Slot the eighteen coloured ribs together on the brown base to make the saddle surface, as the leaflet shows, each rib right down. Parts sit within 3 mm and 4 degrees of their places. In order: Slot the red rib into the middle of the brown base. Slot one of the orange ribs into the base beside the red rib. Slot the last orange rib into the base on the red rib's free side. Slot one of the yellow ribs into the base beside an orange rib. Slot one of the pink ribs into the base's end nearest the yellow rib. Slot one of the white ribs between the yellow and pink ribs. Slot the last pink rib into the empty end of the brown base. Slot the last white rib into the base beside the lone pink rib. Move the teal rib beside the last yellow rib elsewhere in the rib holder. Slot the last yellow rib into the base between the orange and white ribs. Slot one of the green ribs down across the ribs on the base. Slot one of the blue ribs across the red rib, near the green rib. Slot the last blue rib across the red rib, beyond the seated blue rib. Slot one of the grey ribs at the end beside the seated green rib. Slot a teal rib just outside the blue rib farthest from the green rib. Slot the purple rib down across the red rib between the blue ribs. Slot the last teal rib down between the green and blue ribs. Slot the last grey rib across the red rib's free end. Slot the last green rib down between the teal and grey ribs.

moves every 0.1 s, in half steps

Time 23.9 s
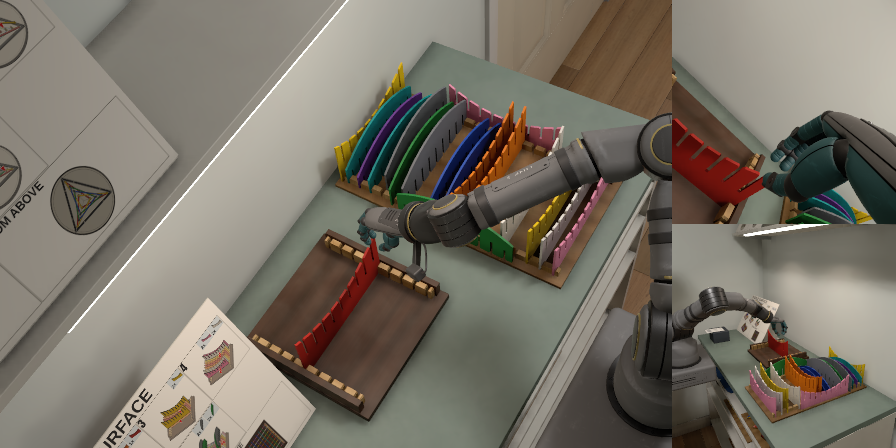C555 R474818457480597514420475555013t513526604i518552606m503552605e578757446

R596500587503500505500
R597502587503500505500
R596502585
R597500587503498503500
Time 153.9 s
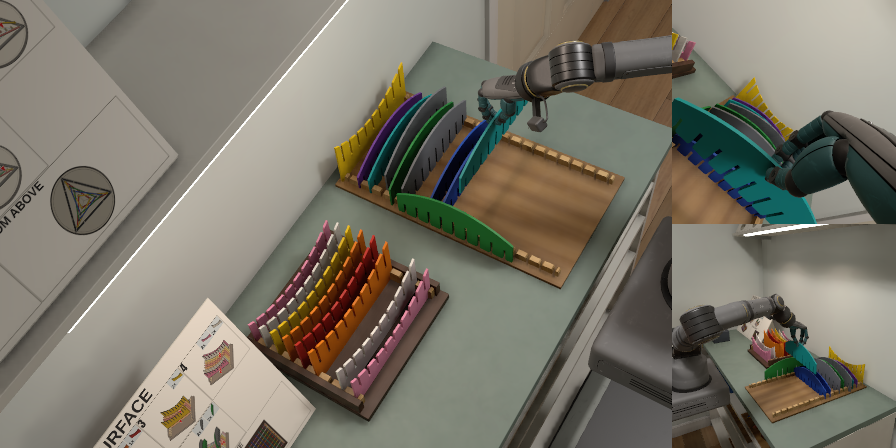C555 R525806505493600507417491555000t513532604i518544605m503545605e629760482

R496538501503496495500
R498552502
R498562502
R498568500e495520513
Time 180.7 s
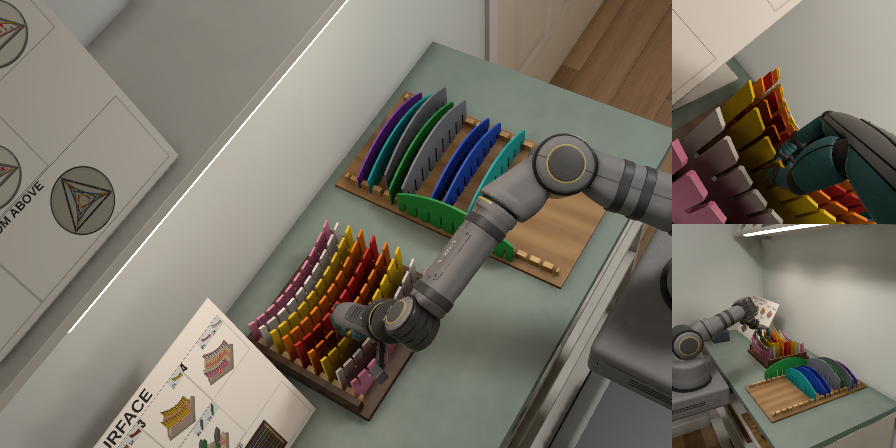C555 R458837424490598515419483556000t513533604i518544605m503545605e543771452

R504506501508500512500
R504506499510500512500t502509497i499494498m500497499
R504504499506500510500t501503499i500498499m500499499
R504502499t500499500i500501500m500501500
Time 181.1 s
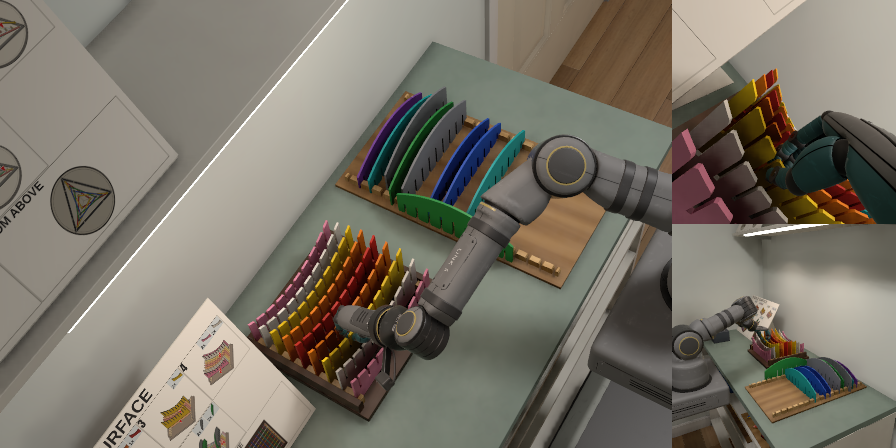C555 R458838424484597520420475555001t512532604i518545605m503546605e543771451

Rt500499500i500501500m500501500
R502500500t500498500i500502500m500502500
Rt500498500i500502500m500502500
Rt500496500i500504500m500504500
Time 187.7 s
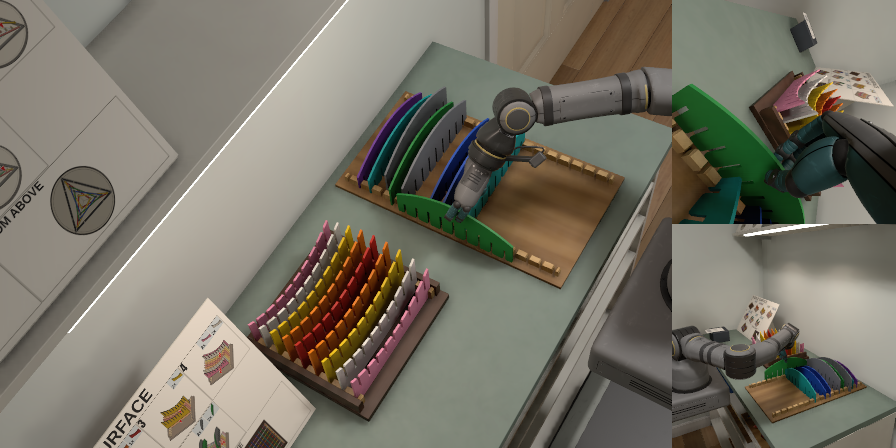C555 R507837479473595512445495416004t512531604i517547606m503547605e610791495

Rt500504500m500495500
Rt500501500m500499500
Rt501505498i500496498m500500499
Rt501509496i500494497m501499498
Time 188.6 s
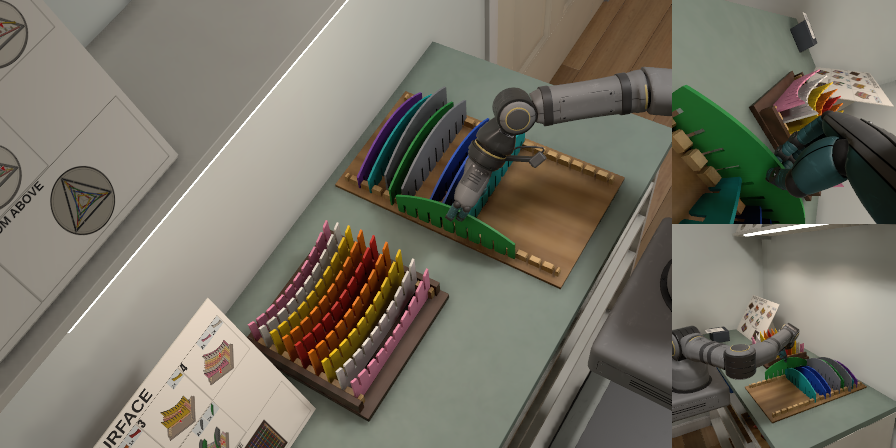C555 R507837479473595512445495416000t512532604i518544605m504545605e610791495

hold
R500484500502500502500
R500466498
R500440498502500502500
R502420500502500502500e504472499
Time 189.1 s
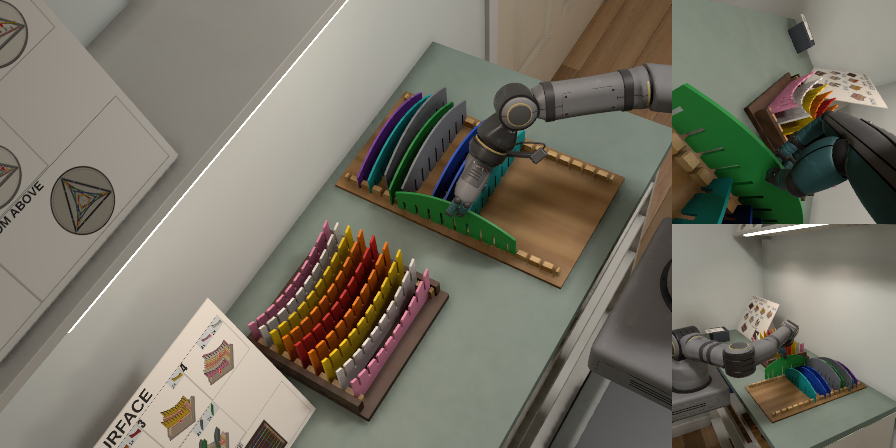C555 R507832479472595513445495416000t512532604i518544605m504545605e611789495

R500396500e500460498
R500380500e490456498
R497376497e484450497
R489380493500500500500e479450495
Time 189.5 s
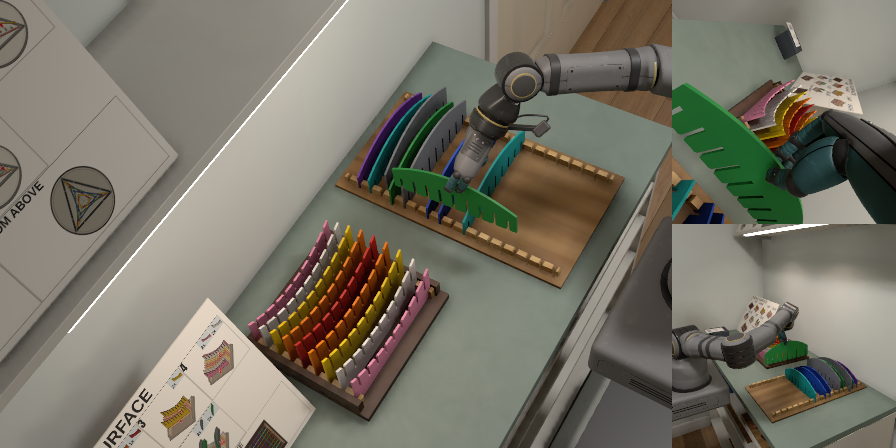C555 R507812479471595513445495416000t512532604i518544605m504545605e610782494

R465402480e460452495
R442428465e438458494
R417462451e418466492
R400486441e405472487
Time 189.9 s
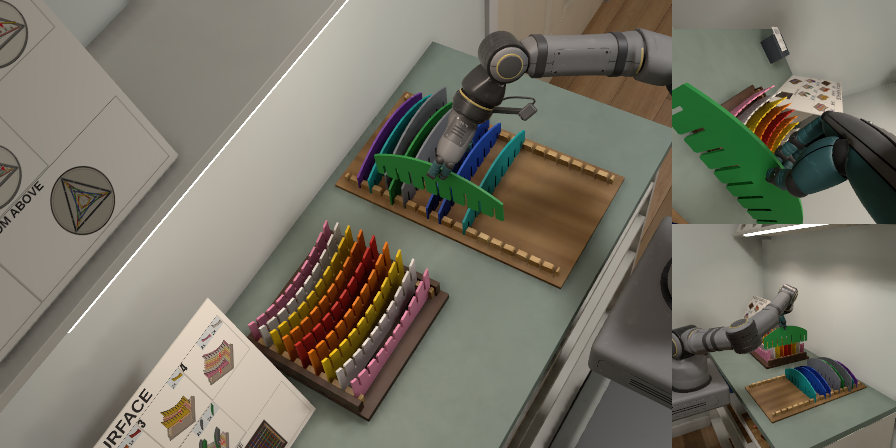C555 R499798474471595513445495416000t512532604i518544605m504545605e600774493

R391500437e396480481
R388504434502502502500e393488474
R396506440
R411508448
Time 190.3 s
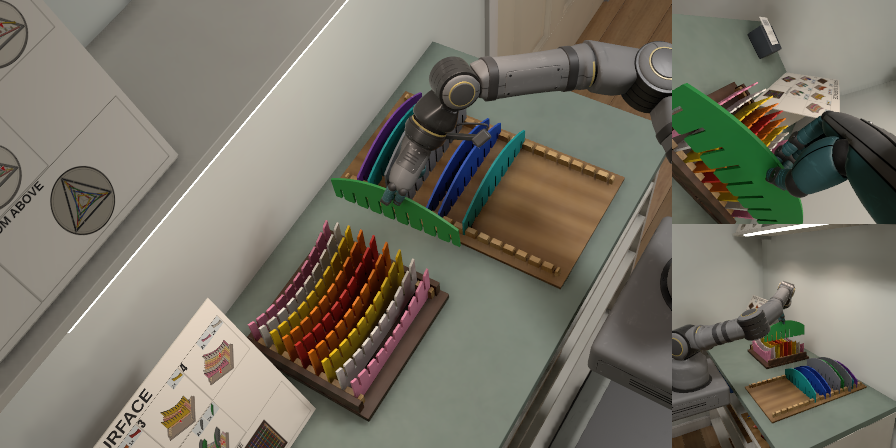C555 R480799462471595514445495417000t512532604i518544605m504545605e581771489

R428510457500502502500
R440512466
R454520476
R469524483
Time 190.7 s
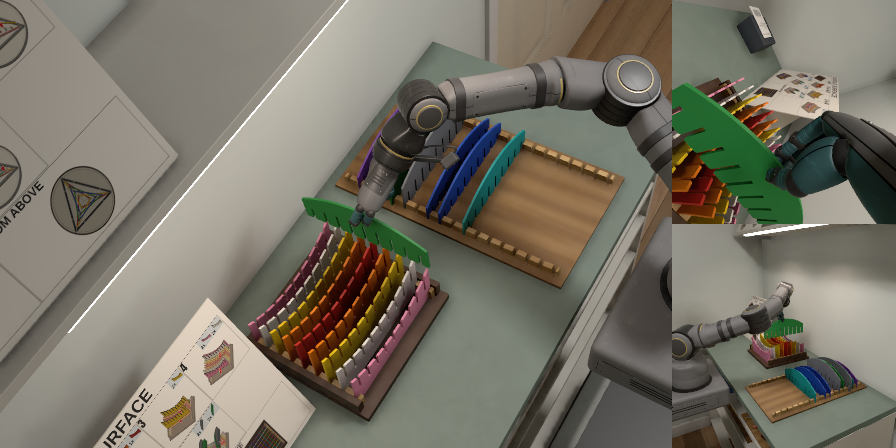C555 R469801456471595514445495417000t512532604i518544605m504545605e570771484

R484520490
Rt502510497
hold
hold
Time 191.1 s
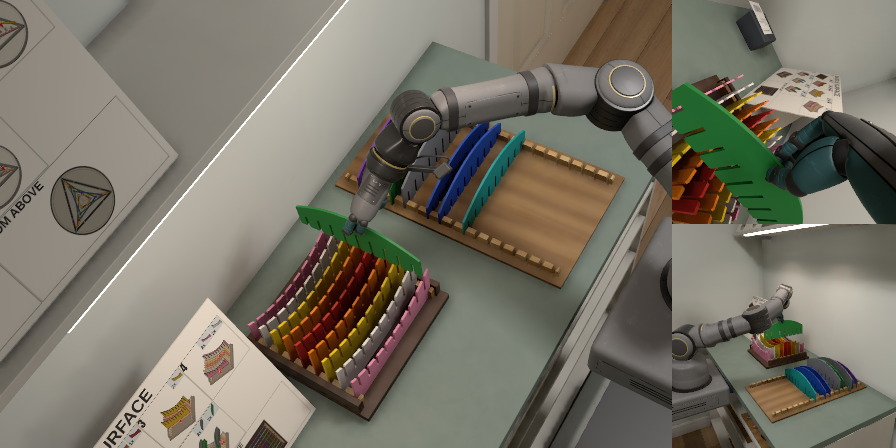C555 R466804454471595514444495417000t513532604i518544605m504545605e569772483

hold
hold
R502510500497502503500
R502522500495502505500
R504536499495504505500
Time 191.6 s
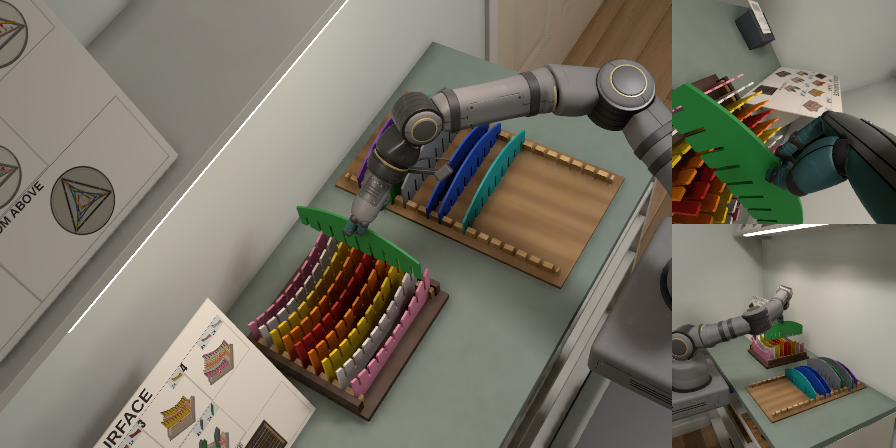C555 R466805454469594513444493418000t513532604i518544605m504545605e570773484

R504540499495502505500
R504540501
R502536500e504526509
R502534502
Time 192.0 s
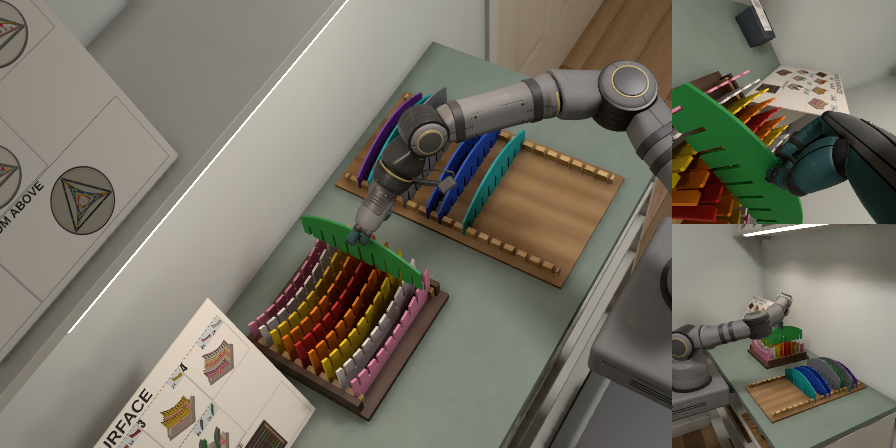C555 R467812454468594511443490418000t513532604i518544605m504545605e571776486

R500530500
R502530500
R500528500
R502528502
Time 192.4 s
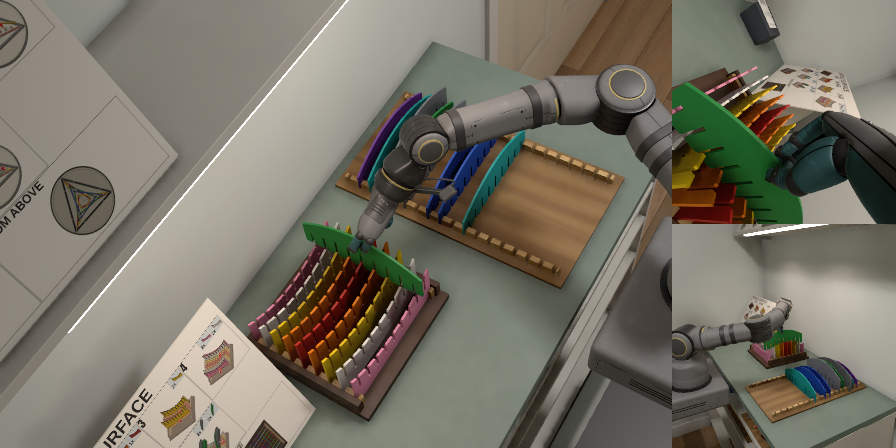C555 R467818454468594511443490418000t513532604i518544605m504545605e571779487

R500526502
hold
hold
R502502500
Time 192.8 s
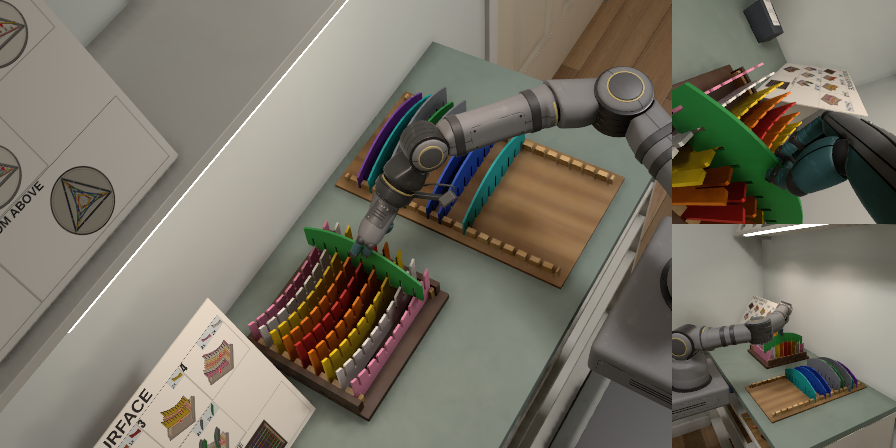C555 R467821454467594511443490418000t513532604i518544605m504545605e571780487

R502500500
hold
hold
R502500500
R502504500
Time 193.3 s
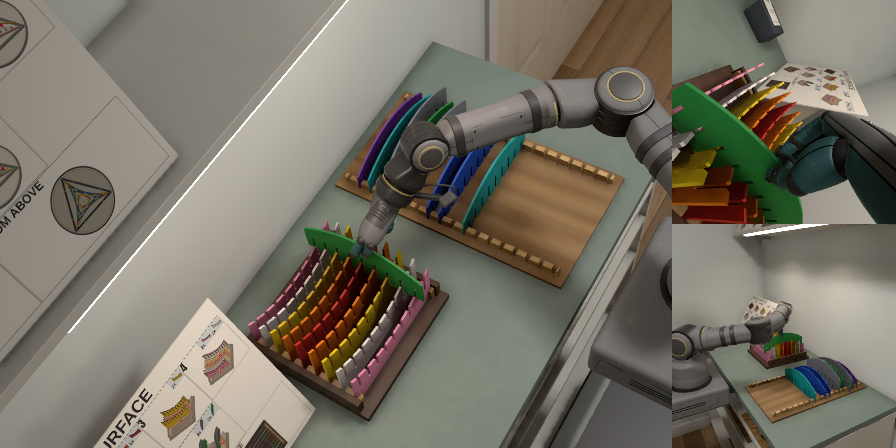C555 R467821454468594511443490418000t513532604i518544605m504545605e571780487

R502508500
R500510500
R500512500
R500512500
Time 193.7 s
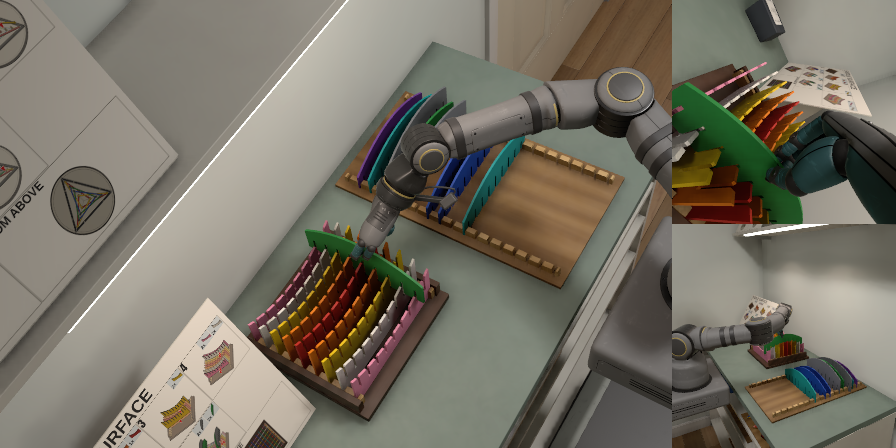C555 R467823454468594511443490418000t513532604i518544605m504545605e571781487

R502512500
R502512502
R502512502
R500512502
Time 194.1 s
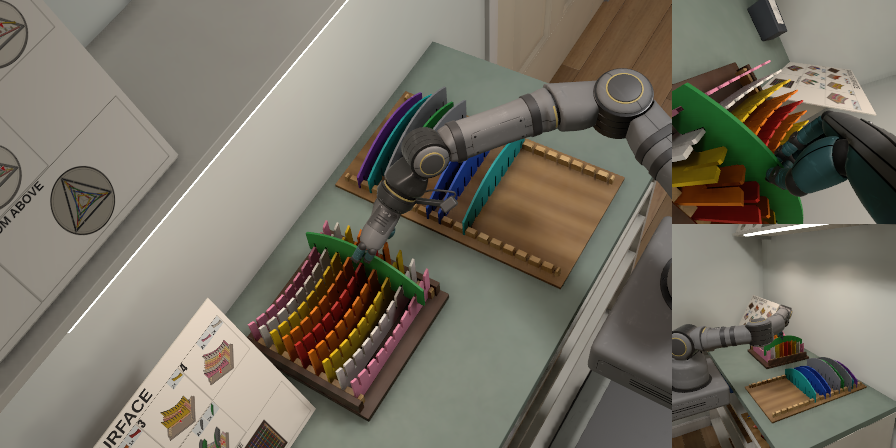C555 R467826454468594511443490418000t513532604i518544605m504545605e572782487

R500512500
R500512500
R500512500
R500512500
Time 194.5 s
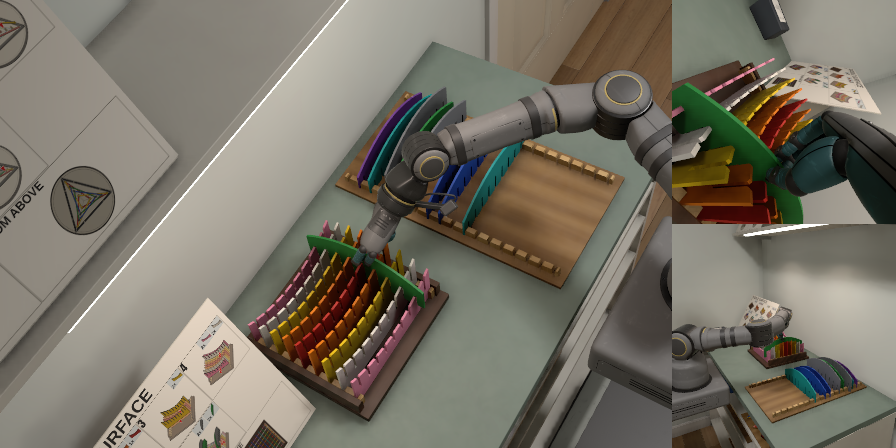C555 R467828454468594511443490418000t513532604i518544605m504545605e571783487

R500512500
R502512500
R502512500
R502512502
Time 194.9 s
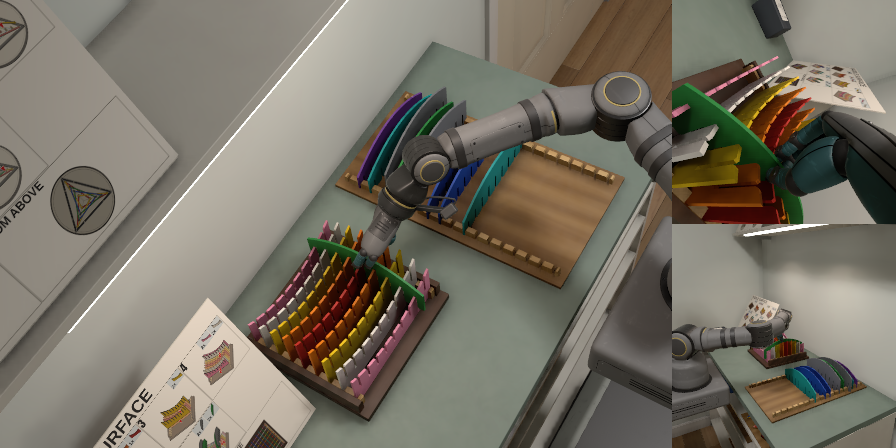C555 R467830454468594511443490418000t513532604i518544605m504545605e571784487

R500512502
R500512502
hold
hold
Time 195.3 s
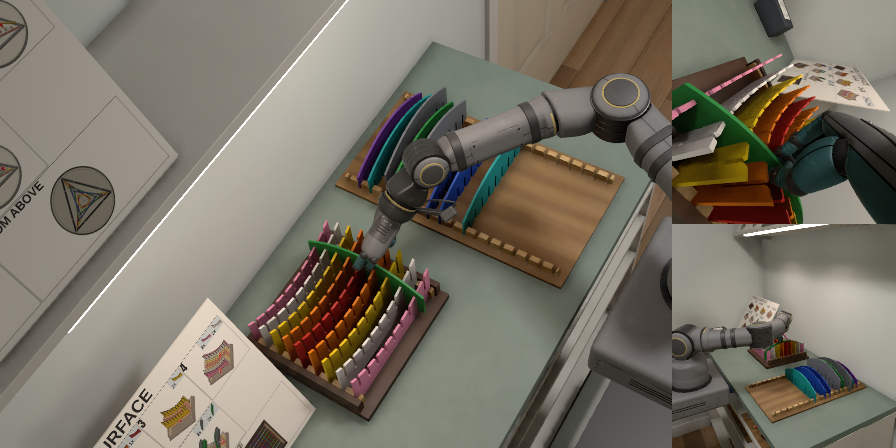C555 R467832454467594511443490418000t513532604i518544605m504545605e571785487

R502502500
hold
hold
R498502500t502508497i500495498
R498502498t501503499i500498499m500499499
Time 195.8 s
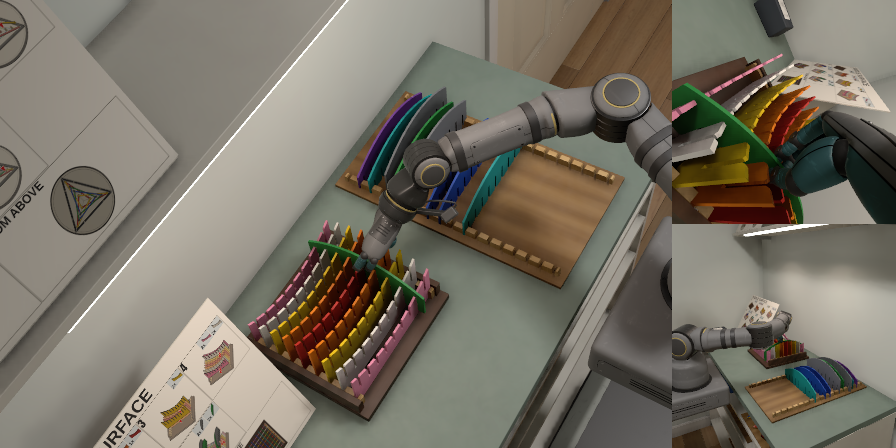C555 R467832454467594511443490418000t513532604i518544605m504545604e571784488

Rt500499500i500501500m500501500
Rt500499500i500502500m500502500
R498500500t500499500i500502500m500503500
Rt500498500i500503500
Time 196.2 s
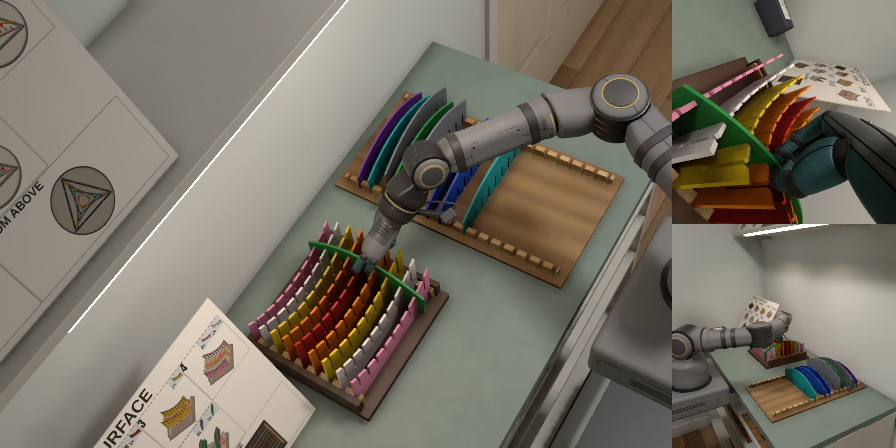C555 R467833454468594511443490418005t513529604i518546605m504548604e571784487

Rt500497499i500504500m500504500
Rt500497499
Rt500498500
hold
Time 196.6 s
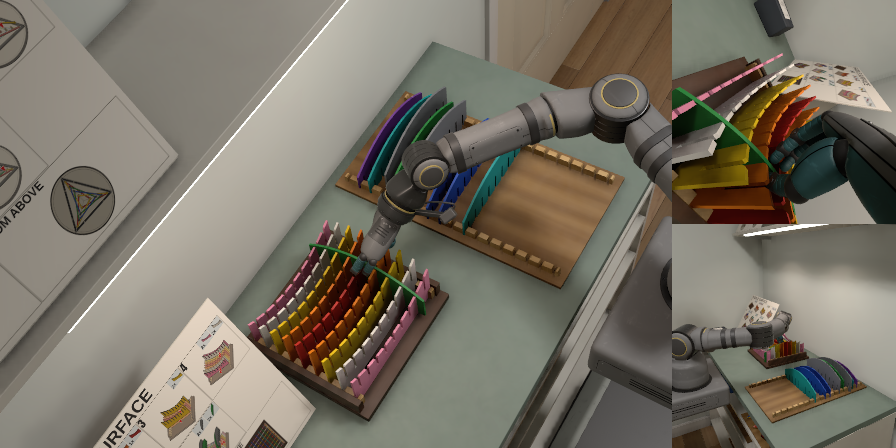C555 R466833454468594511443490418011t512526604i518550605m504551604e571785487

hold
R502482500
R502462500e504492501
R505434505500504500500t500501500i500502500
R509420514500510500500m500501501
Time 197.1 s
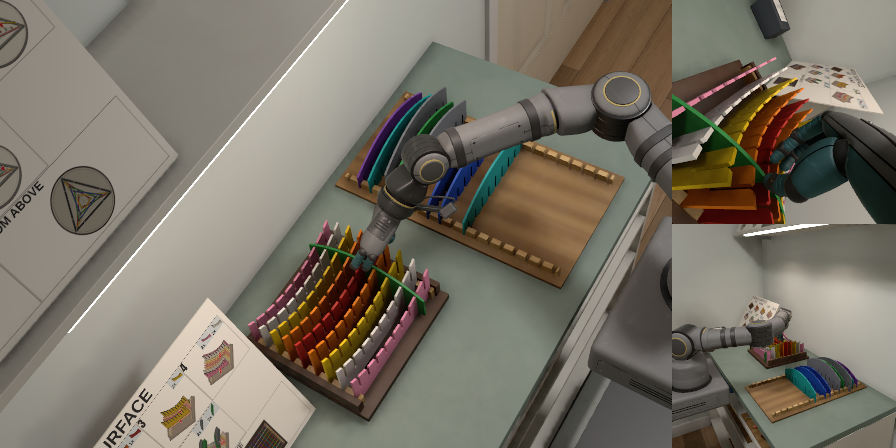C555 R467827454468594511443490418012t512526604i518550605m504551604e571783487

R519432527500520498500
R526458539503530497500
R532482548503538497500
R537494553503542497500
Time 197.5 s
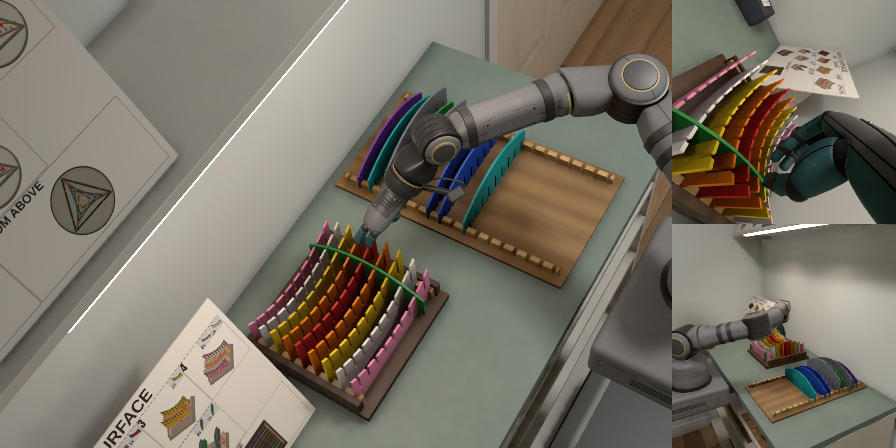C555 R471818460471594517431492428012t512527604i518551605m504552605e577773488

R539500556501542496500e547450500
R539500556501542494500e542450495
R539500556501542494500e537450490
R539498556501544494500e534446485
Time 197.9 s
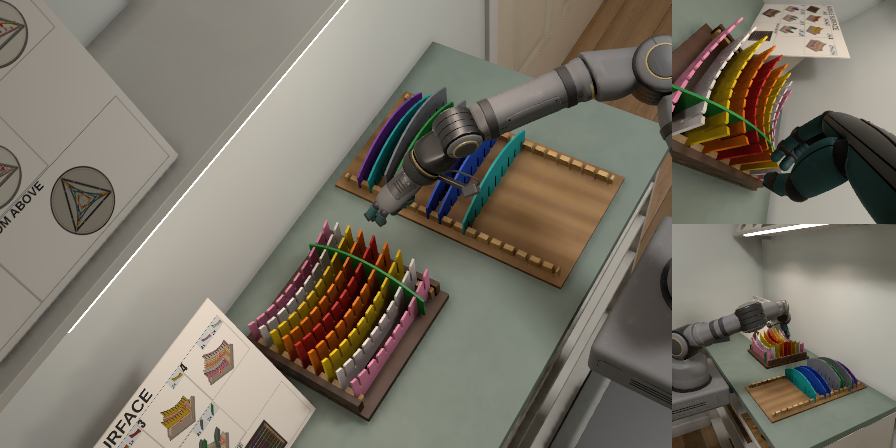C555 R478818470479595525414495448012t512527604i518552605m504552605e585764488

R536500557501544496500
R536498557501544496500
R536500557501542494500
R539498556501542494500
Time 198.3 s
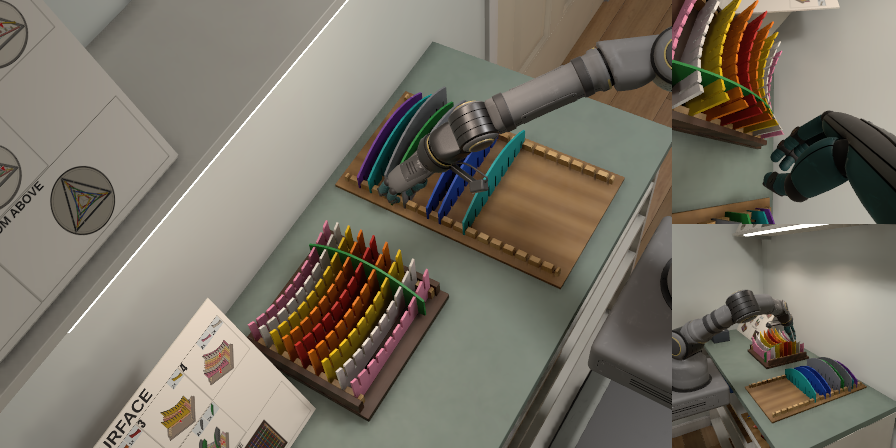C555 R484818480489595529404497473012t512527604i518552605m504552605e590755484

R536498557499544494500
R536500557499544494500e513470480
R536500557499544494500e510476482
R538500558499542496500e510480484
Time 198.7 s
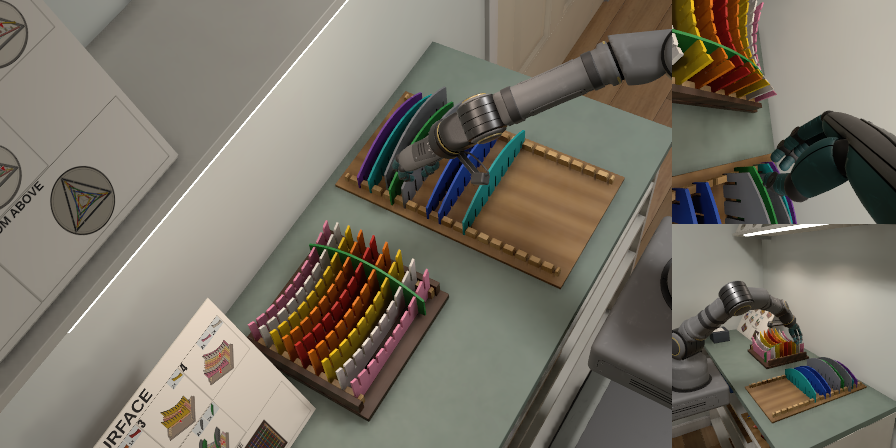C555 R491818490500595530400501499012t512527604i518552605m504552605e592749480

R538498558499542496500e507480485
R538498560499542496500e505484487
R536500559499544494500e500488490
R536500557499544496500
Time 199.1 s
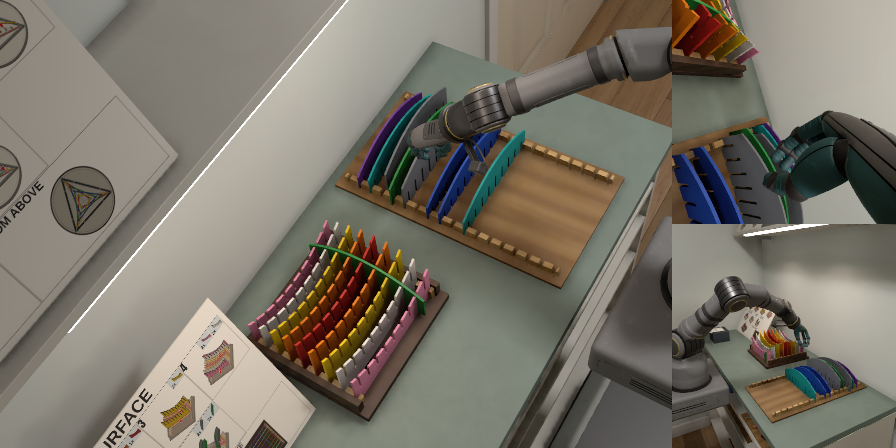C555 R498818500510595528403503525012t512527604i518552605m504552605e594746478

R537500555499542496500
R535502555499540496500
R533514552497538495500
R529528545497534495500
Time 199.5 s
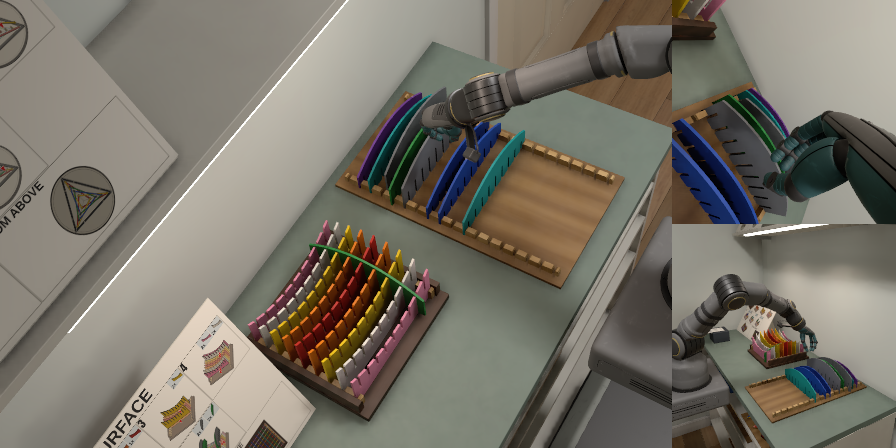C555 R505819509519595523412506548012t512527604i518552605m504552605e593745477

R519542533498524498500
R511544517e489518514
R505532507
hold
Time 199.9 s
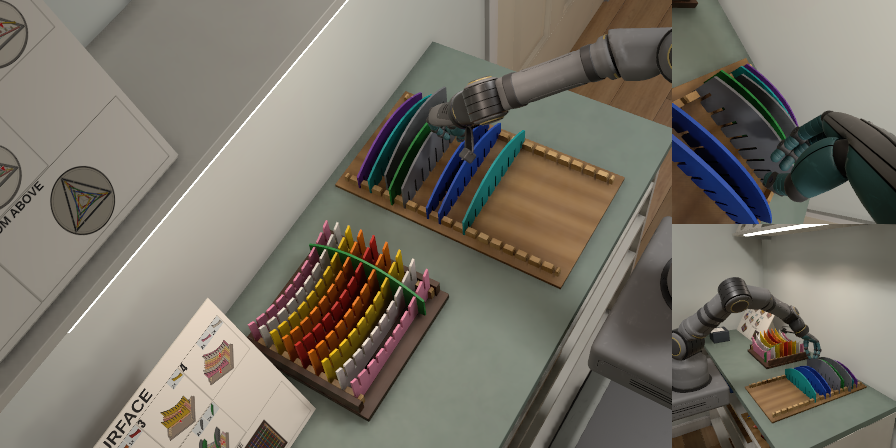C555 R507826514523595520418508557012t512527604i518552605m504552605e591748479

R500504500500500500500
R500500500
hold
R500502500
R500512502
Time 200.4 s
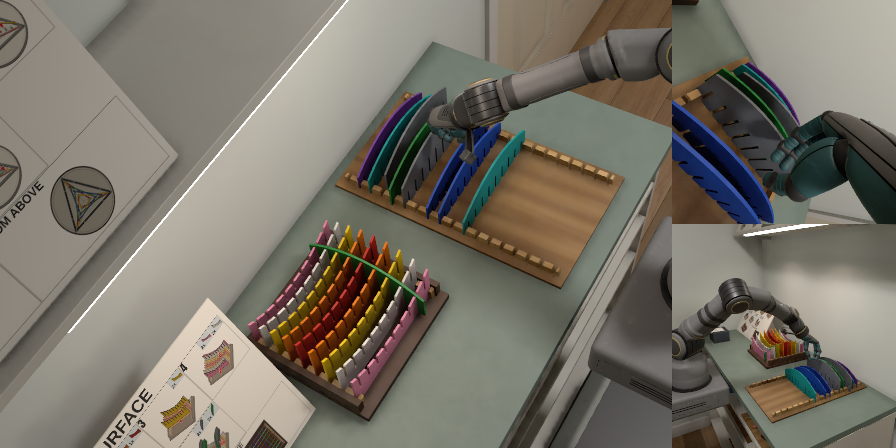C555 R508827514523595520418508557012t512527604i518552605m504552605e591748479

R498524502
R500540502
R500550502
R500552500
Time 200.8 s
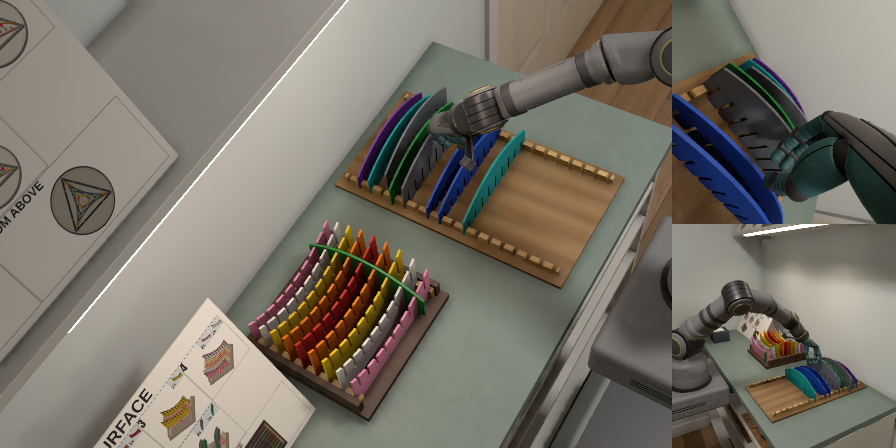C555 R507833514523595520418508557012t512527604i518552605m504552605e589750481

R500548500
R500538500
R500526500
R500514500
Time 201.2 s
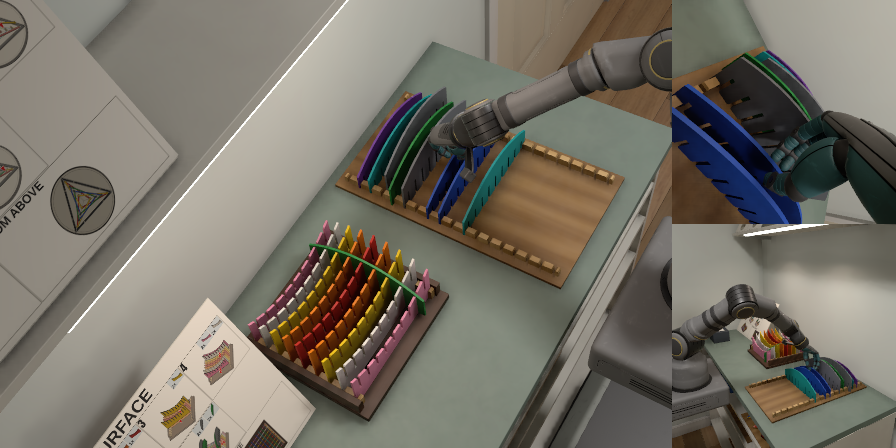C555 R507840514523595520418508557012t512527604i518552605m504552605e587753482

hold
hold
Rt500502500i500497500m500497500
Rt500504500i500495500m500495500
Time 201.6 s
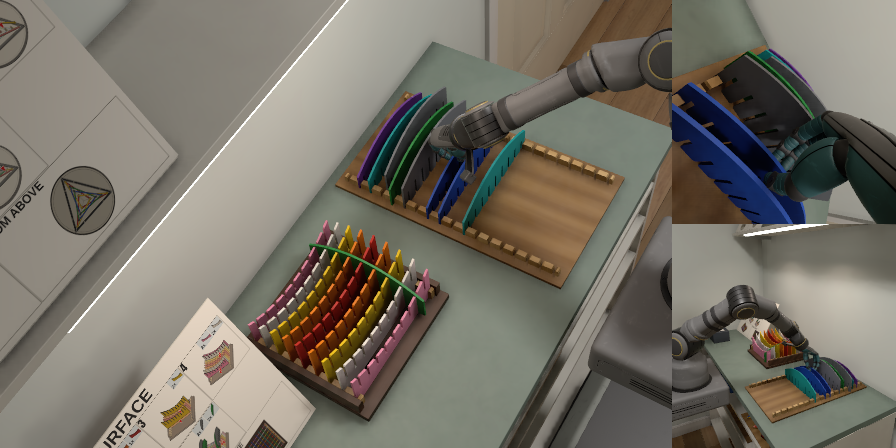C555 R507841514523595520418508557010t512528604i518550605m504550605e587754482

Ri500495500
Rt500504500i500495500m500495500
Rt500504500i500495500m500495500
Rt500502501i500495500m500495500
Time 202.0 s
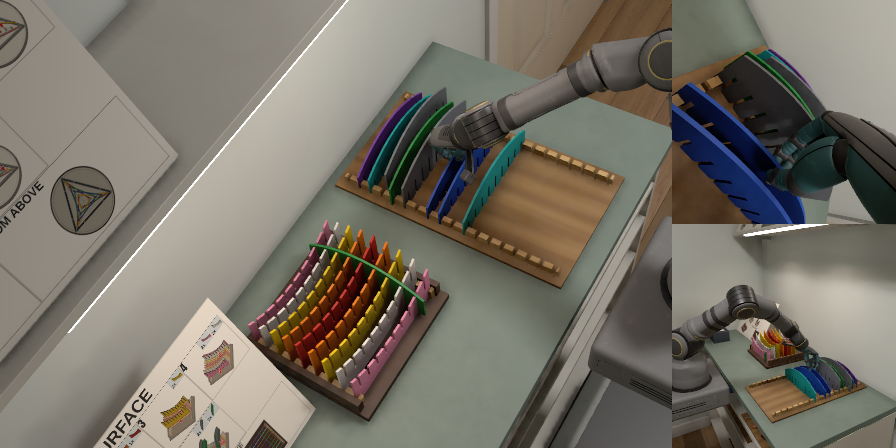C555 R507840514523595520418508557002t512531605i518545606m504545606e587753482

Rt501504499i499497499m500500499
Rt501509496i499495497m500499498
Rt502513494i499494496
Rm500497498
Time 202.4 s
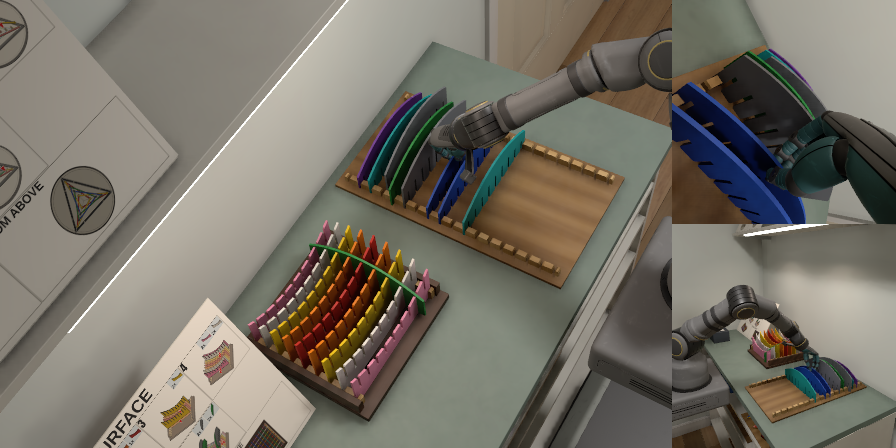C555 R507841514523595520418508557000t513533604i518545605m504545605e587753482

Rt501511496i499492497m500496498
hold
hold
R500484500
R500468500e511488494
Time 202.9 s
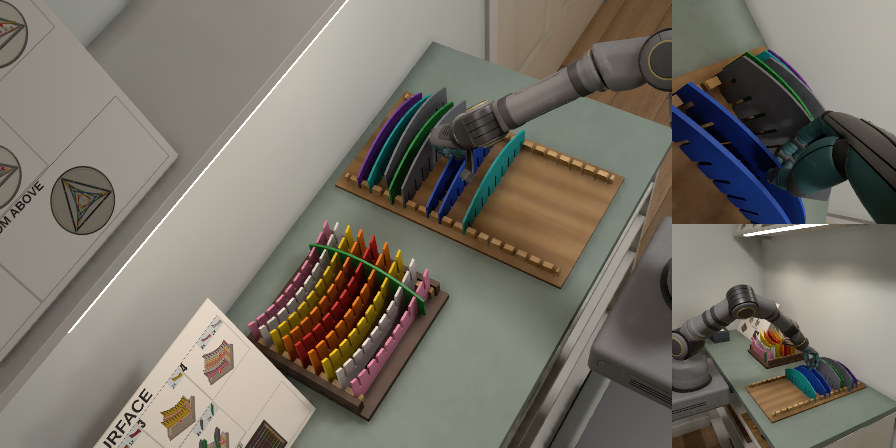C555 R507839514523595520418507557000t512532604i517544605m504545605e587753482

R502448500502500498500e515480489
R502436500e518476485
R500424498504500499500e519468480
R500414500503498503500
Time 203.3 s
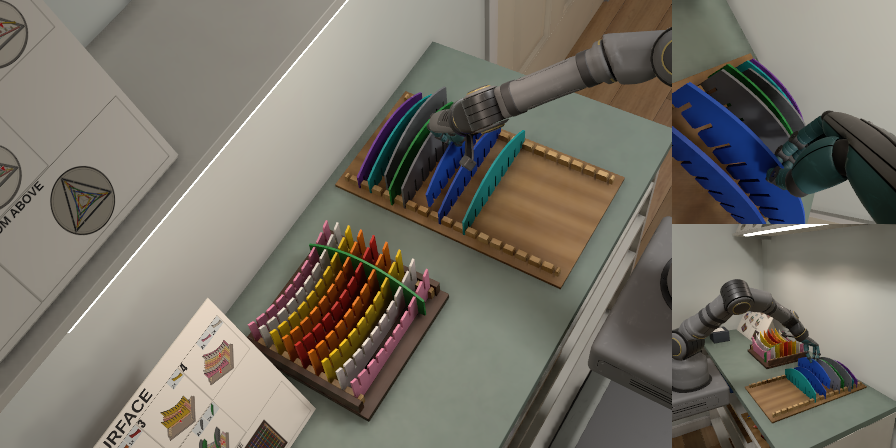C555 R507828514523595522418507557000t512532604i517544605m504545605e590749480

R500398500505498505500
R500384498505496505500
R494382489505490505500e530464468
R485394474503482505500e528474475
